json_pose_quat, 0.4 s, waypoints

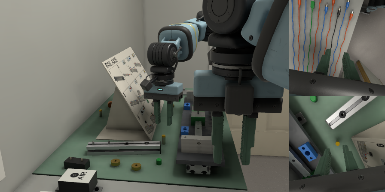R 518 -56 942, -1 1 -100, 97 -25 -1, 28. L 370 380 1066, 0 0 -100, -100 0 0, 27. Base. Camera 425 764 1268, 18 -94 -28, -98 -17 -3
{"right": {"position": [0.518, -0.056, 0.942], "rotation": [0.008, -0.792, -0.611, -0.001], "gripper": 0.028}, "left": {"position": [0.370, 0.380, 1.066], "rotation": [0.000, -0.708, 0.706, 0.002], "gripper": 0.027}, "base": [0.000, 0.000, 0.000]}

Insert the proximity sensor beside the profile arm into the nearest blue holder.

{"right": {"position": [0.518, -0.057, 0.891], "rotation": [0.001, -0.794, -0.607, 0.001]}}
